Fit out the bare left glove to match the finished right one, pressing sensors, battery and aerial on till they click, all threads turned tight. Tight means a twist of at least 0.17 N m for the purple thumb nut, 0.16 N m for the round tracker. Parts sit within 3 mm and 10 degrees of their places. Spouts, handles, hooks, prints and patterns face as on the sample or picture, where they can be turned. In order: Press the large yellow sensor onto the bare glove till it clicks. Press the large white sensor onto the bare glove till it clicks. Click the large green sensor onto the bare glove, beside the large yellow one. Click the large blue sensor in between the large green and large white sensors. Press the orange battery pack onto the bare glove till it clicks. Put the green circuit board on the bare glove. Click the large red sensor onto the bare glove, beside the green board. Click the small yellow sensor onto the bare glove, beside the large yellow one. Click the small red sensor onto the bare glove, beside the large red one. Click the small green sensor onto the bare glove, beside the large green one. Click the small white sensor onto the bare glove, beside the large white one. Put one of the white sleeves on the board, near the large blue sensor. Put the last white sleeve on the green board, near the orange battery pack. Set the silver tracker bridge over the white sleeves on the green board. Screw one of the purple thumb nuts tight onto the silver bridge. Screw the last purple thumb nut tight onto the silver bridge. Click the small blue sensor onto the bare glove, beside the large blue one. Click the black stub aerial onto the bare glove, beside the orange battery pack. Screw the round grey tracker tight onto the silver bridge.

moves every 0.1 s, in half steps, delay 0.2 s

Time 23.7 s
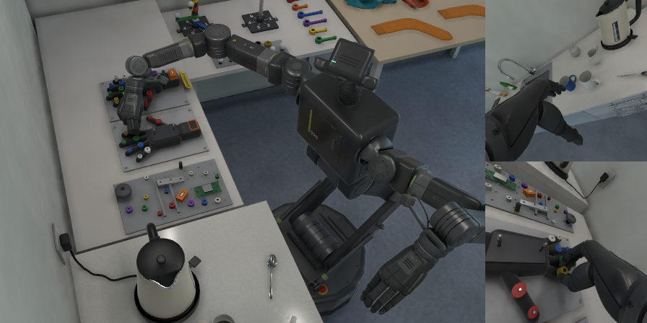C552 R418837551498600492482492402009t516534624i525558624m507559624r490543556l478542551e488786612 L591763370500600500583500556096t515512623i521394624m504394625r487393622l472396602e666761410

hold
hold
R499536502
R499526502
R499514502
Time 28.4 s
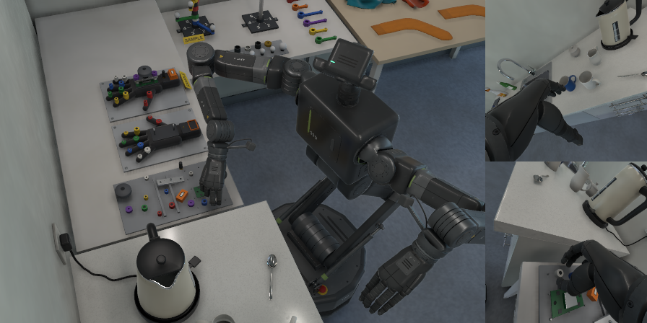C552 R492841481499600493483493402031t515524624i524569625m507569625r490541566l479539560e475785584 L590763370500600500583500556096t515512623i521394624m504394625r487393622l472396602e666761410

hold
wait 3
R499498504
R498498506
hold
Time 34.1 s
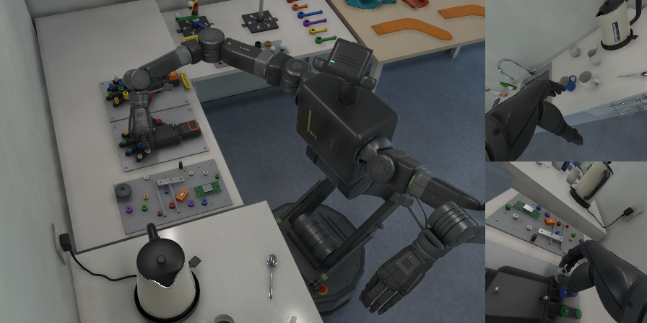C552 R430832530501600492515492401010t515531624i524557625m506556625r490543556l478542551e483785603 L590763370500600500583500556096t515512623i521394624m504394625r487393622l472396602e666761410

R499506502
hold
hold
hold
hold
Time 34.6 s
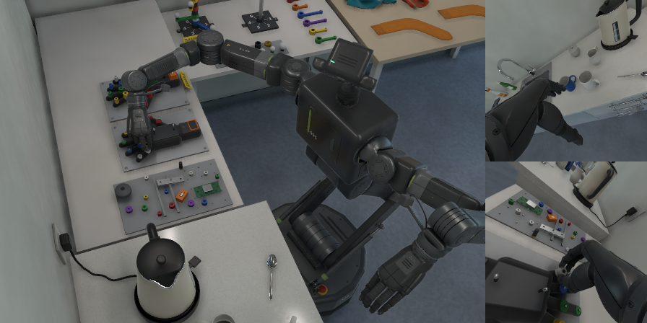C552 R429834530501600493517493402010t515531624i524557625m506556625r490543556l478542551e482786603 L590763370500600500583500556096t515512623i521394624m504394625r487393622l472396602e666761410

hold
R503498499
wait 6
R499500497
R497502497
R497504497
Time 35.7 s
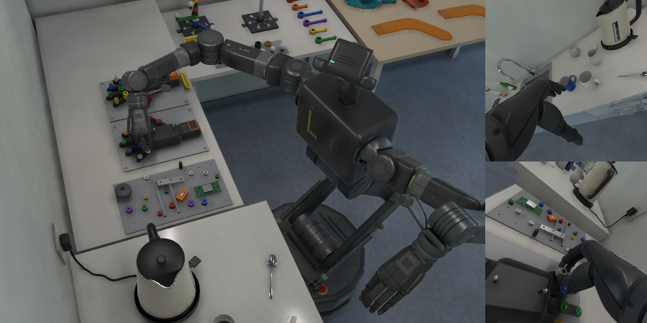C552 R430834530501600493517493402010t515531624i524557625m506556625r490543556l478542551e482786603 L590763370500600500583500556096t515512623i521394624m504394625r487393622l472396602e666761410

R501506498
R501508498
R502510501
hold
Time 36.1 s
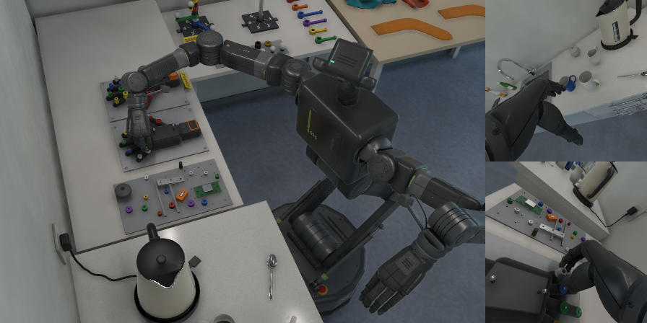C552 R429835529501600493517493402010t515531624i524557625m506556625r490543556l478542551e482786602 L590763370500600500583500556096t515512623i521394624m504394625r487393622l472396602e666761410

hold
hold
R500510500t502524491i497490496m500487493
R500520500t503528489i497488495m499485492e497500497
R500528500
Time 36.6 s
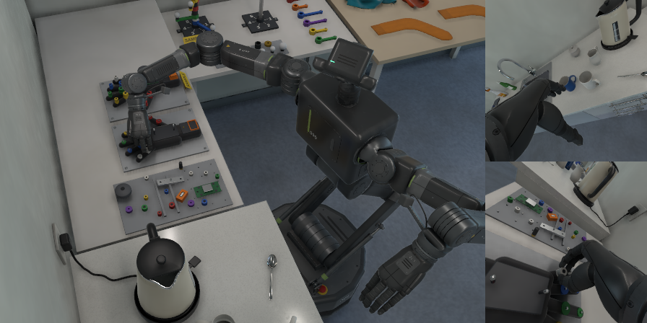C552 R429836529501600493517493402010t515531624i524557625m506556625r490543556l478542551e482787602 L590763370500600500583500556096t515512623i521394624m504394625r487393622l472396602e666761410

R499534502
R500536500t503528489i498488495m502489495
R500538500
hold
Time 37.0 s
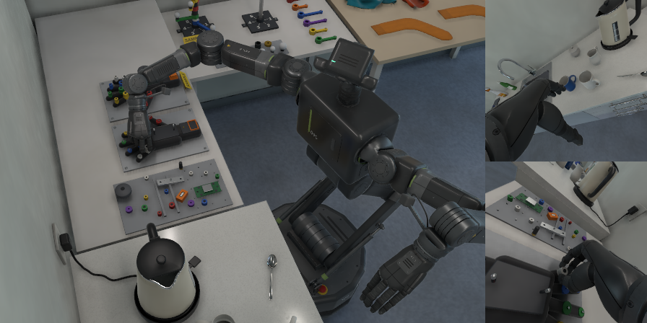C552 R429837530500600492517492402008t515533624i524557625m502552623r490543556l478542551e482786602 L591763370500600500583500556096t515512623i521394624m504394625r487393622l472396602e666761410

R502536501
hold
R501530503
R502520501
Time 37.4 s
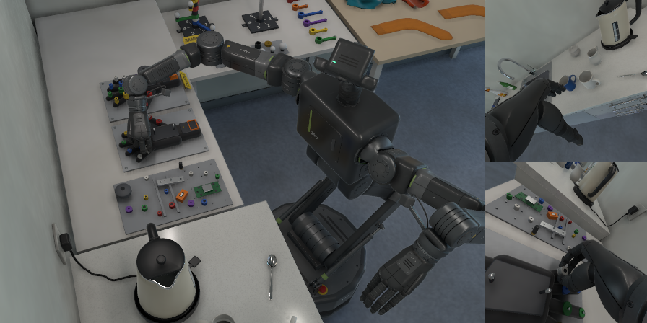C552 R429838529499600491517492402008t516531624i524556624m504552623r490543556l478542551e482787602 L591763370500600500583500556096t515512623i521394624m504394625r487393622l472396602e666761410

R502508501
R502496501
R502488501
R502488501
Ri496487494m501488493
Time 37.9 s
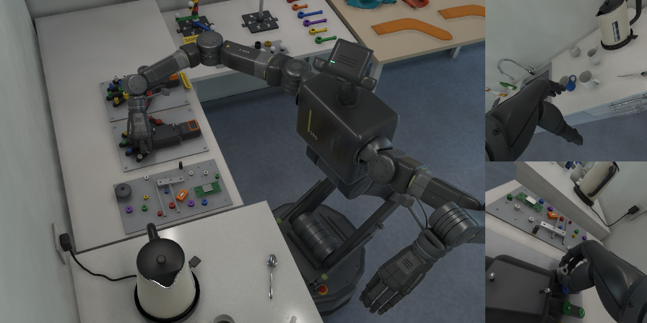C552 R429837529501600493517493402009t516532624i525557625m504553624r490543556l478542551e482786602 L590763370500600500583500556096t515512623i521394624m504394625r487393622l472396602e666761410

hold
R504490500
hold
hold
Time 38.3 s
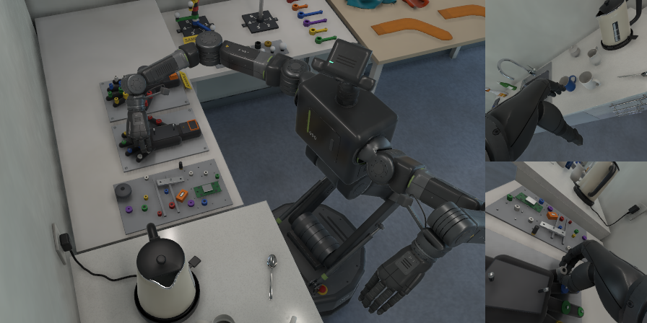C552 R428837529501600493517493402010t517532624i524559625m507554624r490543556l478542551e482786602 L589763370500600500583500556096t515512623i521394624m504394625r487393622l472396602e666761410

R506494500t500522492i498489496m499491495
R506498500t500508498i499496499m499497498
Rt500499500i500501500m500501500
R506494500501500498500t500499500i500501500
R504484500501504498500t500499499i500502499m501502500
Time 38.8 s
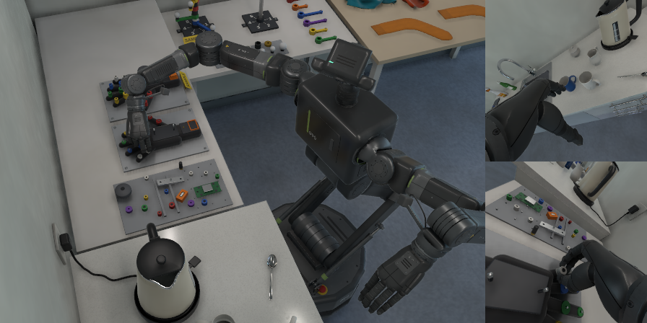C552 R429837529500600493517493402011t517530625i524559625m506554624r490543556l478542551e482786602 L590763370500600500583500556096t515512623i521394624m504394625r487393622l472396602e666761410

R505472493501510498500t500499500i500502500m501503500
R506466468500520500500t500496500i500506500m500507500r500499501l500499501
R508468434500530500500t499492500i500509501m500513501r500499502l500500503e493482489
R508482405500536500500t499495500r500498506l500499504e487482474
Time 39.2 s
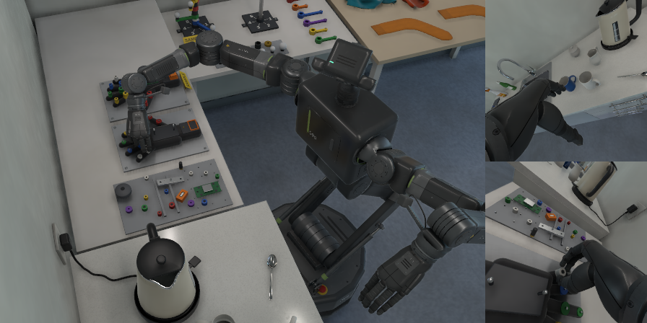C552 R429833528501600493512493401017t517528625i524562625m507557624r490543556l478542551e482785603 L590763370500600500583500556096t515512623i521394624m504394625r487393622l472396602e666761410

R508492390500538500500t499499500r500499504l501497504e483482461
R508500383500538500500i500501500m499502500l501498505
R508500383500536500500r500500502
R508500383499536502500t499501500
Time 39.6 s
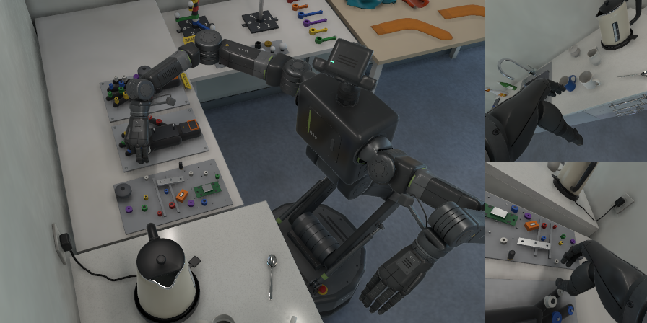C552 R431830507499600493486493401032t516523625i524570626m507570625r490541561l479539557e479782595 L590763370500600500583500556096t515512623i521394624m504394625r487393622l472396602e666761410

R507502385499538502500r500500502l500500502
R509512392499538502500r500500502e482478418
R508524407500538500500r500500502e486480418
R505536431500538500500r500500502e491490433
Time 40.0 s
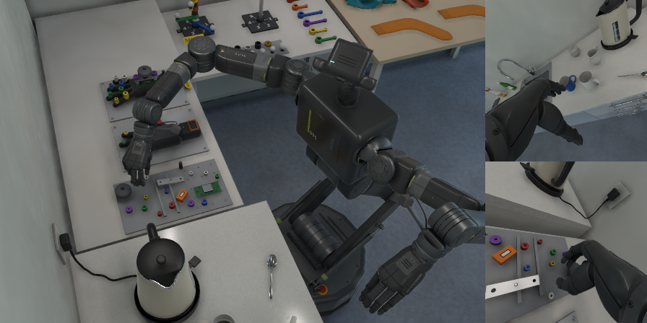C552 R432831486498600494465494407031t515524625i524570626m506570625r490541563l478539559e474778580 L590763370500600500583500556096t515512623i521394624m504394625r487393622l472396602e666761410

R502542456498538499500e496496449
R501540479497532501500
R502526494497524501500
R501512503500514500500
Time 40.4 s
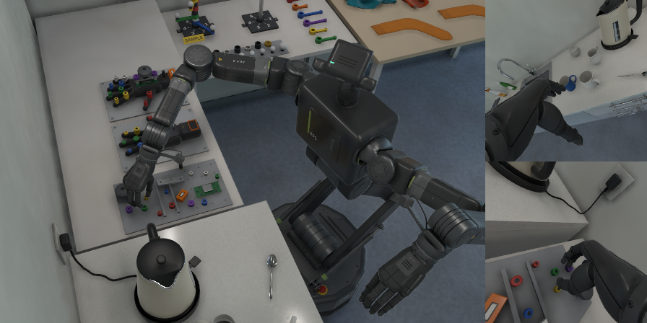C552 R433839473496600495443494418031t515524625i524570626m506570625r490541565l478539560e473777569 L590763369500600500583500556096t515512623i521394624m504394625r487393622l472396602e666761410

R501504503500506500500
hold
hold
hold
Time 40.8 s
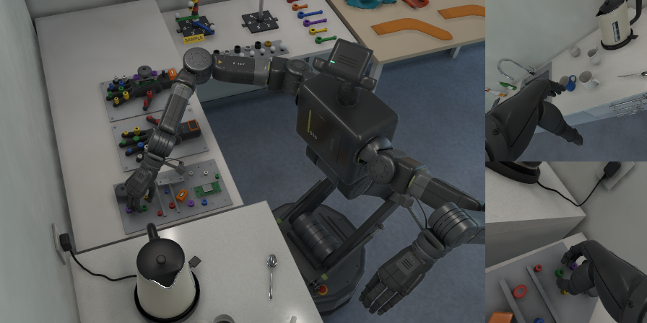C552 R433841473495600495436493423031t515524625i524570626m506570625r490541565l478539560e473777568 L590763369500600500583500556096t515512623i521394624m504394625r487393622l472396602e666761410

hold
R499498504
R500498506
hold
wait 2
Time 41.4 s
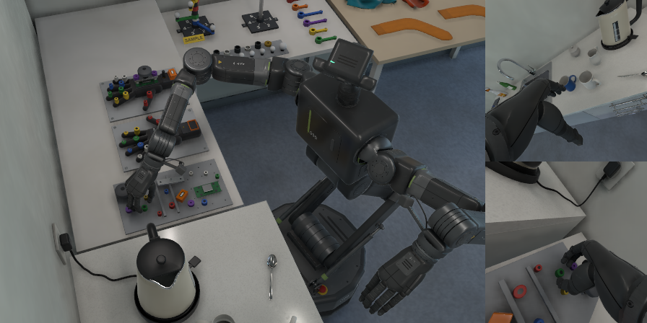C552 R433841473495600495436493423031t515524625i524570626m506570625r490541565l478539560e473777568 L590763369500600500583500556096t515512623i521394624m504394625r487393622l472396602e666761410

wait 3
R499508502
R499516502
R499518502
R499512502
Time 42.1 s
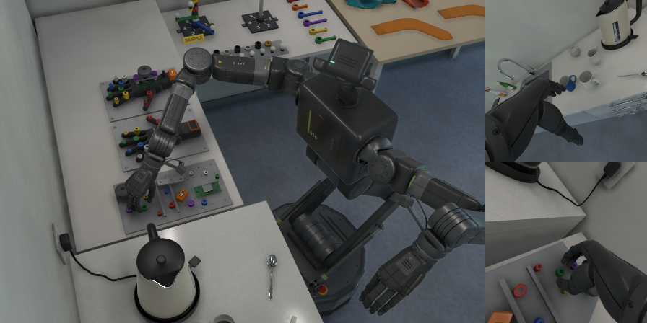C552 R433843473495600495436493423031t515524625i524570626m506570625r490541565l478539560e473778568 L590763369500600500583500556096t515512623i521394624m504394625r487393622l472396602e666761410

hold
hold
R499498502
hold
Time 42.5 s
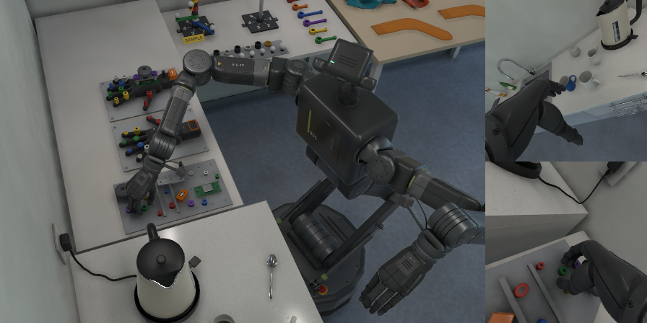C552 R433845473495600495436493423031t515524625i524570626m506570625r490541565l478539560e473779568 L590763369500600500583500556096t515512623i521394624m504394625r487393622l472396602e666761410

hold
Rt500506500i500494500m500495500
hold
Rt500506500i500494500m500495500
Rt500505500i500494500m500495500
Rt500505500i500494500m500495500
Rt500505500i500494500m500495500
